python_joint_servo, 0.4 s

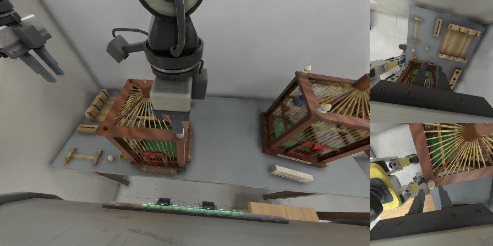R joints 119 10 -93 115 -63 80 13, 269 28 340, 0 -1 -100, 100 -2 0, 34. L joints 136 72 -125 100 -76 97 -67, 401 400 346, 0 0 -100, 100 -2 0, 24. Torso joints 432. Base. Head 4 55. Camera 112 5 554, 57 4 -82, 7 -100 0
right.servo_j([2.081, 0.173, -1.629, 2.005, -1.094, 1.403, 0.221])
right.gripper.move(0.034)
left.servo_j([2.374, 1.255, -2.182, 1.740, -1.320, 1.694, -1.166])
left.gripper.move(0.024)
torso.move(0.432)
base.move(0.000, 0.000, 0.000)
head.move(0.070, 0.958)

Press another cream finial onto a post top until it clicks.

right.servo_j([2.075, 0.171, -1.633, 2.008, -1.102, 1.399, 0.225])
left.servo_j([2.361, 1.258, -2.173, 1.743, -1.326, 1.692, -1.164])
torso.move(0.442)
